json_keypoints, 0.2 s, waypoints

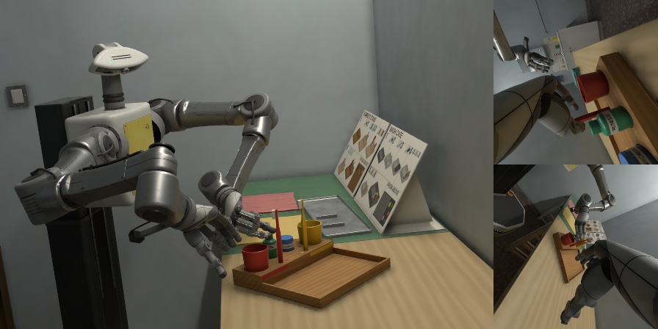R 531 -619 966, 45 18 -87, -9 98 15, 104, tips 9 -10 133, 25 112 135, 6 113 135, -11 113 131. L 553 -274 906, 91 -11 -40, 11 99 -3, 14, tips 15 -29 135, 17 -72 136, 7 -47 79, -11 -43 71. Base. Camera 900 -1833 1416, -23 95 -20, 97 22 -10
{"right": {"points": [476.2, -640.2, 1070.5, 536.1, -680.0, 956.2, 525.1, -558.3, 975.0], "thumb": [8.8, -10.0, 133.1], "index": [24.9, 112.4, 134.9], "middle": [6.5, 112.8, 135.3], "ring": [-11.4, 113.2, 131.3]}, "left": {"points": [444.2, -260.6, 954.0, 555.1, -256.7, 905.2, 551.5, -290.7, 906.3], "thumb": [15.0, -29.2, 134.6], "index": [16.5, -72.3, 135.6], "middle": [6.8, -47.0, 78.6], "ring": [-10.8, -43.4, 71.0]}, "base": [0.0, 0.0, 0.000]}

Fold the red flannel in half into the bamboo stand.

{"right": {"thumb": [8.8, -9.9, 133.1], "index": [24.9, 112.2, 134.9], "middle": [6.5, 112.7, 135.4], "ring": [-11.4, 113.1, 131.4]}, "left": {"points": [424.9, -259.0, 962.1, 535.9, -255.0, 913.6, 532.4, -288.8, 914.6], "thumb": [15.2, -28.5, 134.5], "index": [16.0, -71.7, 135.6], "middle": [6.7, -46.9, 80.1], "ring": [-10.8, -43.2, 71.1]}, "base": [-0.2, 0.0, -0.001]}
